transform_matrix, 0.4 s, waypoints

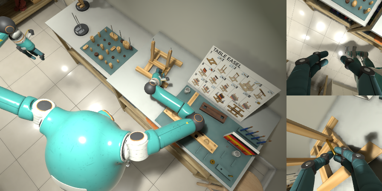R 578 -217 67, 79 -9 -61, -57 -49 -66, 0, tips 0 -9 145, 12 8 147, -12 5 145. L 341 441 302, 0 0 -100, 0 -100 0, 30, tips 0 25 146, 12 -23 147, -12 -23 147. Base. Camera 22 -297 1102, 33 13 -93, 32 -95 -2
right matrix: 0.237 -0.570 0.787 0.578 -0.870 -0.486 -0.090 -0.217 0.433 -0.663 -0.611 0.067; gripper: 0.000; thumb: 0.000 -0.009 0.145; index: 0.012 0.008 0.147; middle: -0.012 0.005 0.145
left matrix: 1.000 -0.003 -0.002 0.341 -0.003 -1.000 -0.001 0.441 -0.002 0.001 -1.000 0.302; gripper: 0.030; thumb: 0.000 0.025 0.146; index: 0.012 -0.023 0.147; middle: -0.012 -0.023 0.147
base: 0.000 0.000 0.000

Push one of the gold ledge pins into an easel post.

right matrix: 0.244 -0.566 0.788 0.581 -0.867 -0.491 -0.083 -0.217 0.434 -0.663 -0.610 0.067; thumb: 0.000 -0.006 0.144; index: 0.012 0.002 0.145
left matrix: 1.000 -0.001 0.004 0.340 -0.001 -1.000 -0.009 0.441 0.004 0.009 -1.000 0.301
